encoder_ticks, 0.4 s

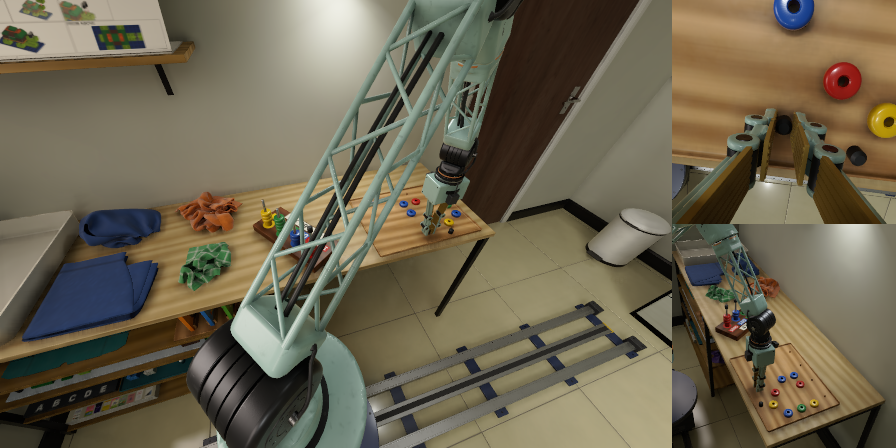R joints 147 45 105 0 31 -57, -613 -417 32, 0 0 -100, -100 1 0, 18. Torso joints 54. Base. Head -108 44. Camera -45 132 727, -22 -69 -69, -95 31 0
3722,2556,3240,2050,2396,1403,18,54,0,0,2048,821,2548

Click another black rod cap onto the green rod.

3721,2545,3240,2050,2407,1404,0,54,0,0,2048,821,2548
